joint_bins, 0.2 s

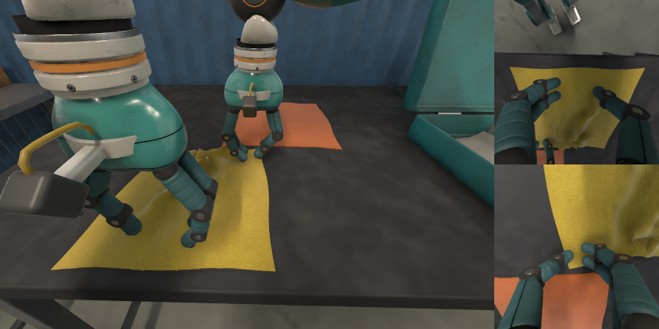R joints 74 53 -75 94 80 -77 -5, 478 -188 17, 2 1 -100, 48 88 2, 11, tips 0 -13 145, 12 15 147, -12 15 146. L joints 128 17 -128 105 -60 33 145, 350 -14 49, 0 0 -100, 48 88 0, 48, tips 0 33 145, 12 -32 146, -12 -32 146. Torso joints 485. Base. Head -26 37. Camera 186 -37 235, 72 -35 -61, -43 -90 0

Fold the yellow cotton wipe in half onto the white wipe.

126 132 128 132 127 129 128 27 128 128 128 128 128 128 128 128 128 128 128 128 128 128 128 128 96 128 128 128 128 128 128 128 128 128 128 128 128 128 128 128
